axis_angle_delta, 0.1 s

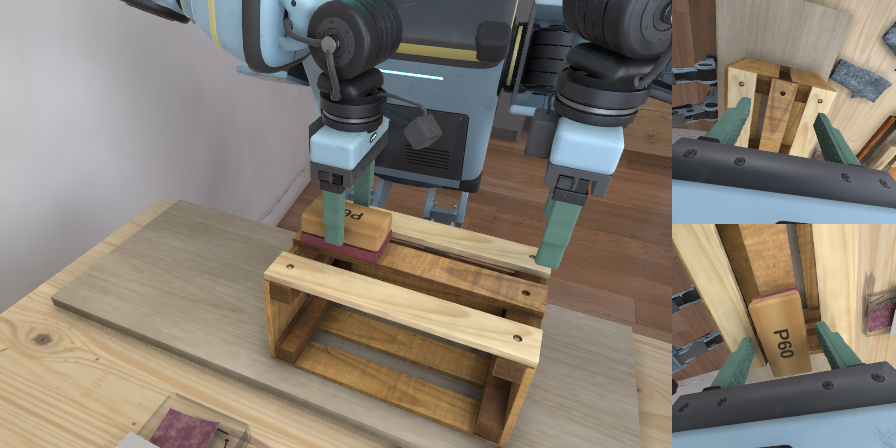R 484 36 209, 0 0 -100, 100 -7 0, 75. L 505 254 259, 0 0 -100, 100 -7 0, 78. Base. Camera 945 181 538, -77 -27 -58, -34 94 2

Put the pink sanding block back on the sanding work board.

right position: 0.0 0.0 -0.7; rotation: -0.22 0.61 -0.76 0.1
left position: 0.0 0.0 0.0
base: 0.0 0.0 0.0
